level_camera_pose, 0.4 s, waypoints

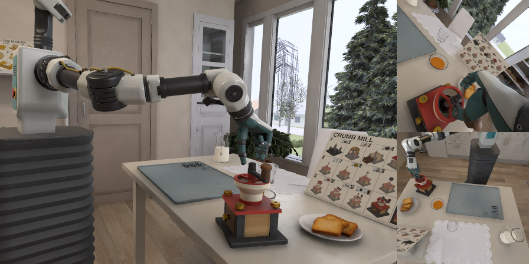R 159 167 781, 7 100 0, 75 -5 66, 59, tips 15 10 125, 24 84 125, 7 84 126, -10 41 62, -21 40 56. Base. Camera 1143, 0 12 99, 100 -3 0
R540542445507600500575495566059t500500500i500500500m500500500r500500500l500500500 B500500500

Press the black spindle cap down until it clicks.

R540521445507600500575495566061t500499500i500501500r500499505l500500503
